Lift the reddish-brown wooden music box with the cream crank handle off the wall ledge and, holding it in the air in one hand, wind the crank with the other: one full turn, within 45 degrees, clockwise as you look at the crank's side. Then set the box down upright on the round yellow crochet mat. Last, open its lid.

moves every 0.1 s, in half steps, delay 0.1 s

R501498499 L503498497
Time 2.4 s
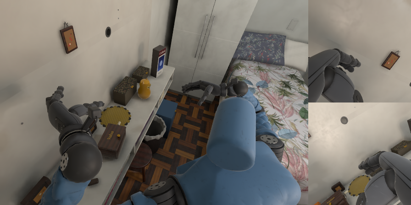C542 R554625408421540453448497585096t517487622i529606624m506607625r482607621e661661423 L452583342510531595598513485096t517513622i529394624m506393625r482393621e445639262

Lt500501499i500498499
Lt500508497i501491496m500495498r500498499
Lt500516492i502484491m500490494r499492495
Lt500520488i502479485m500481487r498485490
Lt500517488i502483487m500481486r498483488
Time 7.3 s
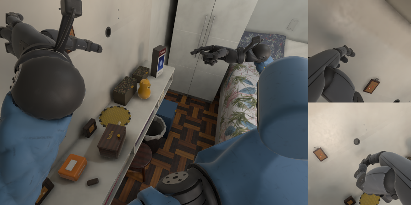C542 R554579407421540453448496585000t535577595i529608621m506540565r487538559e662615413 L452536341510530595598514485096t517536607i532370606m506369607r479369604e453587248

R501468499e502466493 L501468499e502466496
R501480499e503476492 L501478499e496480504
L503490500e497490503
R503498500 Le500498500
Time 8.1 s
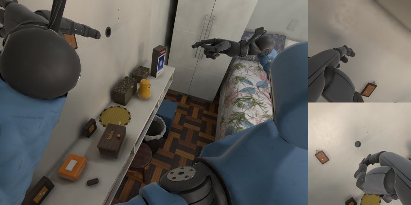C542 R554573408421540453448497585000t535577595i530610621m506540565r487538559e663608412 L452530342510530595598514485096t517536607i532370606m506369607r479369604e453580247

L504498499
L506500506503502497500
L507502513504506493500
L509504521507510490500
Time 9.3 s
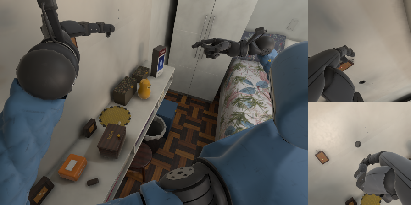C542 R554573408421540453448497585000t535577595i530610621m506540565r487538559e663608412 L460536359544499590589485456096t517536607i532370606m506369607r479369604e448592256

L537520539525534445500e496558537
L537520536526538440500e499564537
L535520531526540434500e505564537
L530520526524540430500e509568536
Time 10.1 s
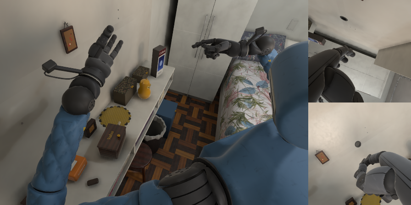C542 R554573408421540453448497585000t535577595i530610621m506540565r487538559e663608412 L473543372541420544512457411096t517536607i532370606m506369607r479369604e451620270

L494532494526544412500e540578528
L489540488528546410500e547578527
L481546485531544410500e553576524
L474554484533542410500e557572523
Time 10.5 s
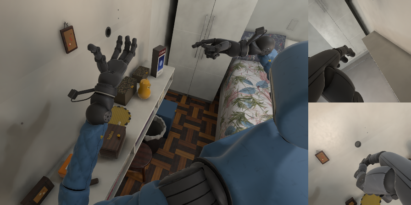C542 R554573408421540453448497585000t535577595i530610621m506540565r487538559e663608412 L469550371489403520460486410096t517536607i532370606m506369607r479369604e460637276

L465562484535540409500e560564520
L455572485535536409500e562558521
L445582489538528409500e560552523
L438594496536522408500e557544528
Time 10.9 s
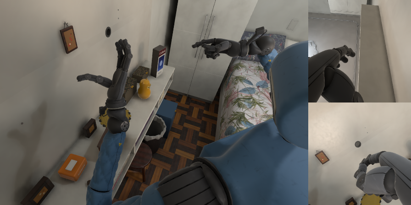C542 R554573408421540453448497585000t535577595i530610621m506540565r487538559e663608412 L459565367432427509444544429096t517536607i532370606m506369607r479369604e473652280

L438606504533516410500e556538530
L446620510532510412500e553532530
L460630513529506414500e552526531
L477632514526502417500e549524531
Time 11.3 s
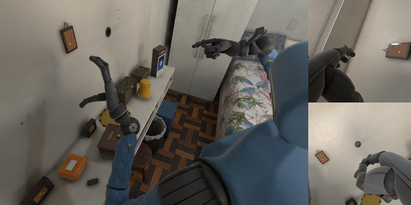C542 R554573408421540453448497585000t535577595i530610621m506540565r487538559e663608412 L445591368401485508483587453096t517536607i532370606m506369607r479369604e485660286

L494632514522500421500e547520530
L511630514517496425500e546516528
L525624512514494431500e543514528
L535614511512492437500e540512525
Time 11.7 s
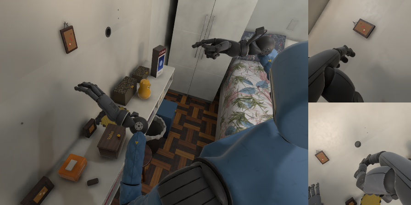C542 R554573408421540453448497585000t535577595i530610621m506540565r487538559e663608412 L443622371410542511537588469096t517536607i532370606m506369607r479369604e495665291

L544604508507492441500e538510525
L549590506504492446500e535506522
L552578503503492453500e531504521
L551566501501492460500e528504518
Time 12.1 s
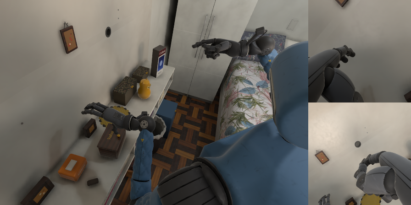C542 R554573408421540453448497585000t535577595i530610621m506540565r487538559e663608412 L453648374436576510573564478096t517536607i532370606m506369607r479369604e504667295

L547556500499492467500e524502516
L541544500498492472500e519500515
L534532498498494477500e515500513
L527522499500496483500e511500509
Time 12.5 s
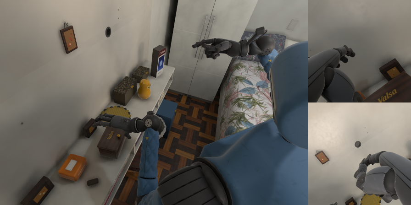C542 R555573408421540453448497585000t535577595i530610621m506540565r487538559e663608412 L464661374457590507589543484096t517536607i532370606m506369607r479369604e509668298

L517512498499498490500e507500507
L509504497e503500506
L503500497500500497500
hold
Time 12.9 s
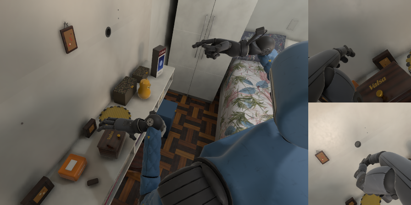C542 R555573408421540453448497585000t535577595i530610621m506540565r487538559e663608412 L469665374465593505592536485096t517536607i532370606m506369607r479369604e511668299

hold
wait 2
L499496496
hold
L500496497
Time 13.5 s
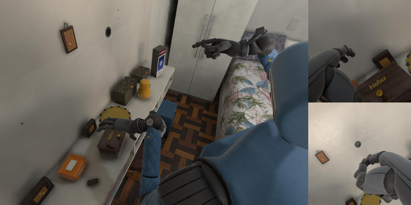C542 R555573408421540453448497585000t535577595i530610621m506540565r487538559e663608412 L469665374466594506593535485096t517536607i532370606m506369607r479369604e511668299

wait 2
L496504504t500498501i500502502m500503502r500503502
L491510514t500495504i499505505m500505505r501505505
L484518526
L478526532t500496505i499505504m500505504r501505504
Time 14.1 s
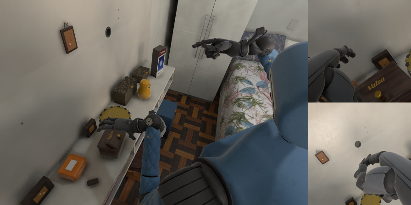C542 R555573408421540453448497585000t535577595i530610621m506540565r487538559e663608412 L468666376466594505593535485096t517534608i532372608m506371609r480372606e511668300

L477536531t500498501i500502501m500502500
L478542523t500489506i500507504m500505502e489496505
L483544514501500501500t500498501i500501500m500501500r500501501e477496497
L489544505t500492505i500504502m500502502e471496489
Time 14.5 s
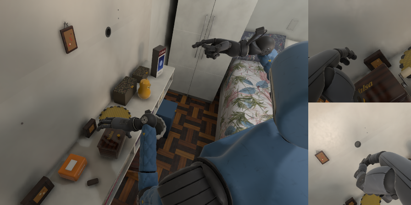C542 R555573408421540453448497585000t535577595i530610621m506540565r487538559e663608412 L463674383466594505593535485096t517529612i531377612m506376612r480376610e509667303

L493540501t499488507i500506503m500504502e468496486
L496532498t499486507i500507504e469494491
L497522497t500509495i500497499m500499500e475494494
L496514496t501514492e482494495
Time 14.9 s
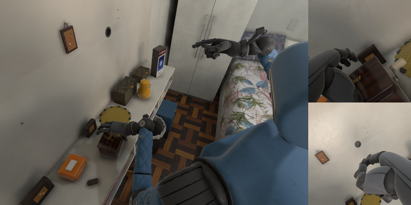C542 R555573408421540453448497585000t535577595i530610621m506540565r487538559e663608412 L462683384465594506592535485096t516518619i530384615m506380615r480377611e503666300

L494508497t501516491e489496500
Lt501509494
Lt500504498m500499500
Lt500499500i500501501m500502502r500503502
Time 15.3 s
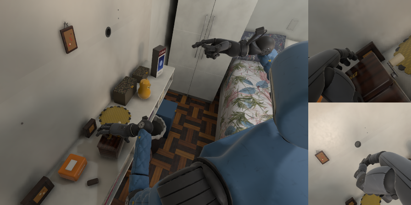C542 R554573408421540453448497585000t535577595i530610621m506540565r487538559e663608412 L461686384465594505592535485096t517533611i531378613m506377614r480377611e500665299

Lt500497502i500504503m500505504r501505504
hold
Li500504503m500505503r501505504
Lt500499501i500504503m500505503r501506504
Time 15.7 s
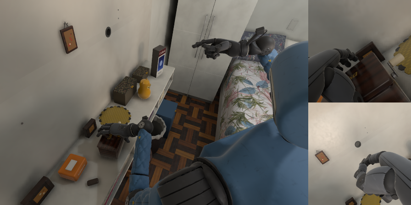C542 R554573408421540453448497585000t535577595i530610621m506540565r487538559e663608412 L461685384465594506592535485096t517532612i531381615m506381617r481381614e500665299

Li500504503m500505503r501506504
Li499505503m500505503r501506503
Li499505503m500505503r501506503
Li499505503m500504503r501506503
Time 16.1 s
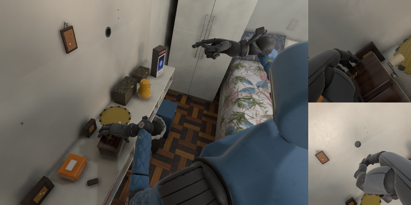C542 R554573408421540453448497585000t535577595i530610621m506540565r487538559e663608412 L461685384465594506592535485096t517531613i530386619m506387621r481388618e500665299

Li500504503m500504503r500501500
Li500499500m500505502r500499499
Li500499499m500506501r500499499
Lm500506500
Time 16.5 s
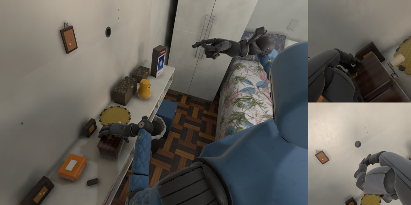C542 R554573408421540453448497585000t535577595i530610621m506540565r487538559e663608412 L461685384465594506592535485096t517531613i530388621m506392624r482390619e500665299

Lt499489506i499513505m500504501r500501500
Lt499476511i498520506m500508501r500503501
Lt499465512i498526506m500512501r500504501
Li498526506m500512501
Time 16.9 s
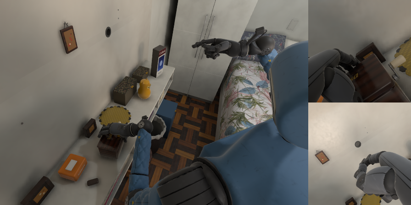C542 R554573408421540453448497585000t535577595i530610621m506540565r487538559e663608412 L460685384465593506592536485096t517520619i529392623m506396625r482391619e500665299

Lt500472506i497534504m500521499r500503501
L503502497t501469503i497534504
Lt501470503i497534504
Li498531503r500509502
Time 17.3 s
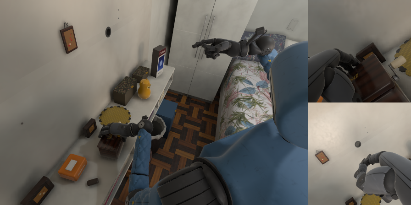C542 R554573408421540453448497585000t535577595i530610621m506540565r487538559e663608412 L461685384465593506592536486096t516515621i529394623m506398625r482393620e500665299

hold
L506498497501500504500
R499498499 L509496497501500510500
R497506500497498500500 L513492496504500518500t501472503i497533504m500521500r500509502
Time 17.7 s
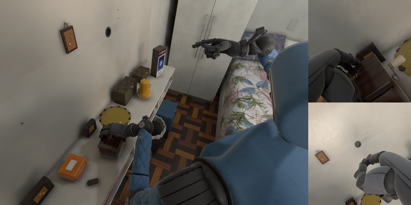C542 R554573408421540453448497585000t535577595i530610621m506540565r487538559e663608412 L461685384464593506592537485096t517514621i529394623m506397624r482394620e500665299

R493518501496496498500 L517488495504500527500
R486538505492492497500 L523486495505500534500
R480554508486486494500 L526488495509498538500t500473503i498533504r500509502
R474568511482484492500 L527490494507498540500
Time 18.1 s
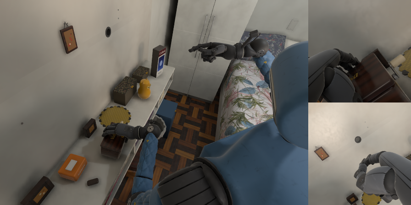C542 R552579409425539447444502583000t535577595i530610621m506540565r487538559e662611411 L465683383447584509583554486096t518514621i529394623m506397624r482394620e502666297

R471576513480482494500 L527492494507500540500
R470582515479480492500 L527494494507500540500t499474503i498534504r500509502
R469582513479480492500 L527496494507500540500
R467582512479482492500 L527498494507500540500
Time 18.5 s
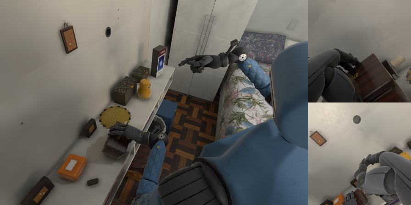C542 R546596412435534431433518572000t535577595i530610621m506540565r487538559e658619410 L471681382426566512565575490096t518515621i529394623m506397624r482394620e505667296

R469582513479482492500 L527498494506500541500t499475503i498534504r500509502
R469582513479482492500 L527494494507500540500
R469584513479482492500 L527484494507500540500t498476503i498534504m500521500r500509502
R469584511480480491500 L528464495509504538500
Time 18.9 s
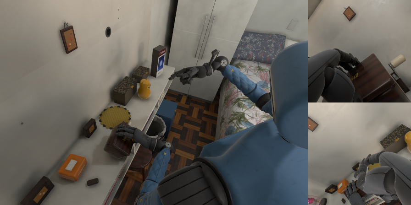C542 R539615415448524418425533557000t535577595i530610621m506540565r487538559e649627408 L476681381410542515541591493096t518515621i529394623m506397625r482395621e508668297

R470582512480480491500 L533442497509508536500
R470580512479482492500 L535428499509514533500t496476503i498534504r500508502e472494499
R470580509480482494500 L537422501511520529500i498534504r500508502e475496488
R470576501483484494500 L538420502508526526500i498534504m500521500r500508502e482498478
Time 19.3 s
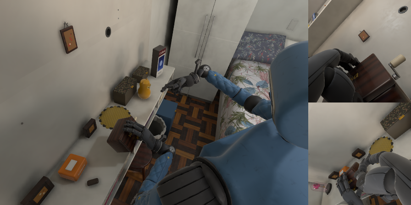C542 R533633418462513408420545539000t535577595i530610621m506540565r487538559e635631407 L483668381405518524518598497096t519515621i529394623m506398625r482395621e505667298

R472568494487488493500 L538420502508526526500i498534504r500507502e475496480
R478556485493492496500 L535426502508524523500t496476503i498534503r500507502
R482542481496496498500 L531436504508522520500i498534503r500507502
R489528483 L523450503507516516500i498534503r500507502
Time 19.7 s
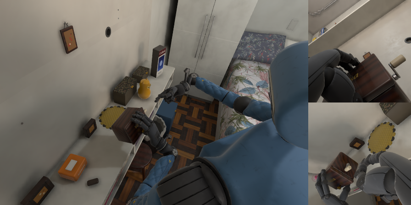C542 R527647417471505404419551528000t535577595i530610621m506540565r487538559e621632404 L491653383409502542502600500096t518516621i529395623m506398625r482395621e500666293

R495514486 L514466500504510510500i498533503r500507502
R499504490 L507482499501506507500i498533503r500507502
R502500496 L503492497501502504500t496476503i498534503r500507502
L501494499i498534503r500506502
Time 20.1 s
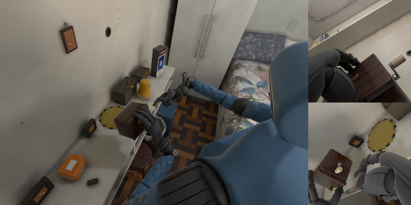C542 R526650414471505404419551527000t535577595i530610621m506540565r487538559e619634403 L494647384413496549497600502096t518516621i529395623m506398625r482395622e496665292

Li498534503r500506501
L501494499501500504500i498534503r499506501
Li498534503r499506501
R504494496 Li498534503r500507502
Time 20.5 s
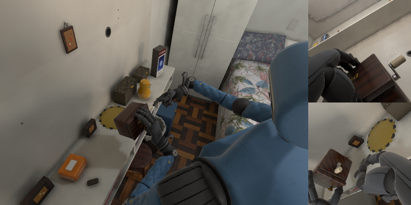C542 R526651415471505404419551528000t535577595i530610621m506540565r487538559e619634403 L494647384413495548496600502096t517516621i529395623m506398625r482395621e496665292

Li498534503r499507502
R504494496 Li499534503r499507502
Li499534503r499506501
Li499534503r499506501
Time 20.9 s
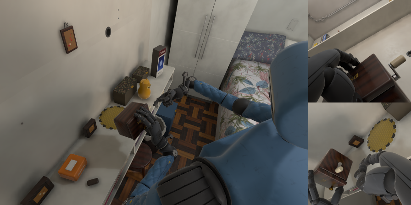C542 R526650414471505404419551528000t535577595i530610621m506540565r487538559e620634403 L494647384413495549496600502096t517516621i529395623m506398625r482395622e496665292

Li499534503r499506501
R500498494 Li499533503r499507502
R493496481 Li499533503r499507502
R484496468499500499500 Li499533503r499507502
R476494457 Li499533503r499506501
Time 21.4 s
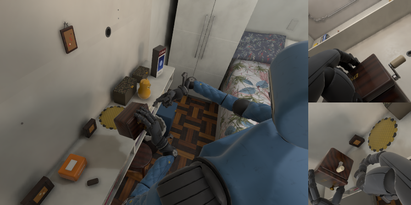C542 R525650412471505404419551527000t535577595i530610621m506540565r487538559e620635402 L494647384413495548496600502096t517516621i529395623m506398625r482395622e496665292

R472494450 Li499533503m500521500r499506501
R476494451 Lt496475503i499533503r499506501
R484494460 Li499533503r499506502
R494488470 Li499533503r499506502
